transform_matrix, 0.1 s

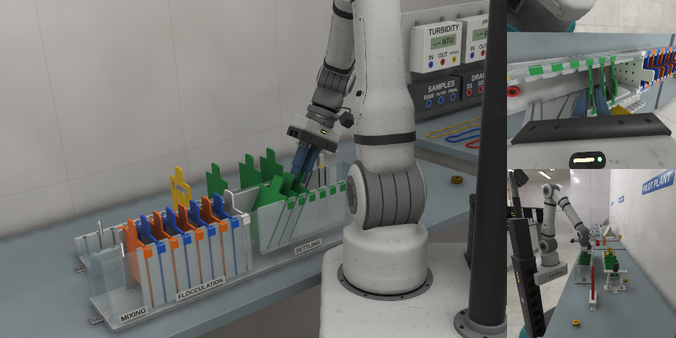R 223 -260 960, 38 32 -87, 66 56 50, 14. Base. Camera 138 931 1422, 14 -93 -35, -99 -13 -7
matrix: -0.650 0.658 0.380 0.223 0.760 0.564 0.322 -0.260 -0.003 0.498 -0.867 0.960; gripper: 0.014
base: 0.000 0.000 0.000

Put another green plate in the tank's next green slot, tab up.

matrix: -0.649 0.660 0.379 0.215 0.761 0.564 0.320 -0.267 -0.002 0.496 -0.868 0.977
